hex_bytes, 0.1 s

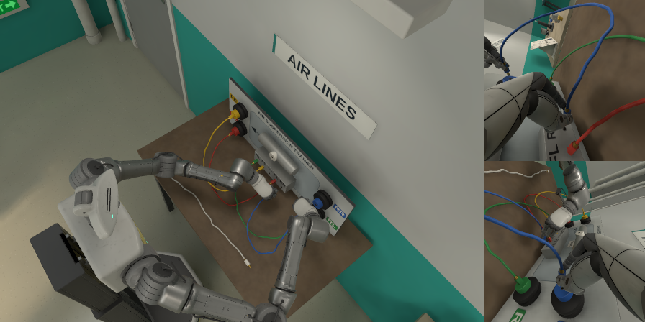R 290 1458 611, 43 82 39, -65 -2 76, 2, tips 16 37 133, 17 62 137, 7 48 67, -11 47 60. L 164 1613 755, 49 81 31, -56 2 83, 2, tips 16 -37 134, 17 -62 137, 7 -49 68, -11 -47 60. Base. Camera 2493, 1 87 50, 100 -1 0

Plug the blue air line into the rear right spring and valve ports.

7DE7F18237EB8237F3FFF8008008008008008008008008008008008007C980E82C811831815FFF800800800800800800800800800800800800800800800
